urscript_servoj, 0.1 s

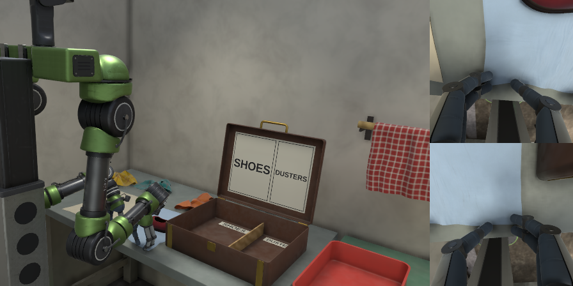R joints -11 -18 121 39 -92 106, 339 -99 797, 1 0 -100, 0 -100 0, 30, tips 0 -24 145, 12 23 146, -12 23 146. L joints -15 -15 118 38 -91 110, 354 77 797, 0 0 -100, 0 -100 0, 30, tips 0 24 146, 12 -23 146, -12 -23 146. Torso joints 609. Base. Camera -603 -1075 1532, 80 56 -23, 58 -81 5
servoj([-0.1933, -0.3153, 2.1057, 0.6851, -1.6112, 1.8549]) # right
rq_move(195) # right
set_thumb([0.000, -0.024, 0.145]) # right
set_index([0.012, 0.023, 0.146]) # right
set_middle([-0.012, 0.023, 0.146]) # right
servoj([-0.2593, -0.2585, 2.0614, 0.6716, -1.5846, 1.9119]) # left
rq_move(195) # left
set_thumb([0.000, 0.024, 0.146]) # left
set_index([0.012, -0.023, 0.146]) # left
set_middle([-0.012, -0.023, 0.146]) # left
set_torso([0.609])
set_base([0.000, 0.000, 0.0000])

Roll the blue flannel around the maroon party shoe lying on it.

servoj([-0.1931, -0.3128, 2.0999, 0.6845, -1.6114, 1.8545]) # right
rq_move(194) # right
set_thumb([0.000, -0.025, 0.146]) # right
set_index([0.012, 0.022, 0.147]) # right
set_middle([-0.012, 0.024, 0.147]) # right
servoj([-0.2570, -0.2594, 2.0574, 0.6743, -1.5840, 1.9090]) # left
rq_move(194) # left
set_index([0.012, -0.024, 0.147]) # left
set_middle([-0.012, -0.023, 0.147]) # left
set_base([0.000, 0.000, 0.0002])
